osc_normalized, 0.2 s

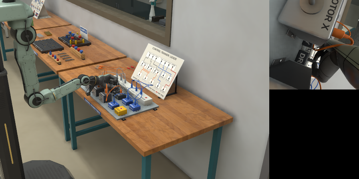R 666 -28 74, 70 -63 -34, 67 74 2, 0, tips 21 44 127, 25 68 129, 8 53 81, -13 50 72. Base. Camera -349 -1844 1078, 48 76 -44, 85 -53 1

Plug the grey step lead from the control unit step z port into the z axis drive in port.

[0.000, 0.002, 0.020, 0.000, 0.000, 0.000, 0.72, -0.003, -0.047, 0.011, -0.012, 0.040, 0.001, -0.006, -0.010, 0.019, 0.000, -0.012, 0.017, 0.000, 0.000, 0.000]
